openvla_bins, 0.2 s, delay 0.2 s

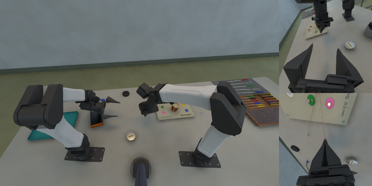R 81 113 696, -17 51 84, 34 83 -43, 1. L -128 93 617, 94 21 26, -12 95 -30, 75. Camera 645, 0 -68 -73

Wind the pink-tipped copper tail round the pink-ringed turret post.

127 137 132 128 130 128 0 128 128 128 128 128 128 255
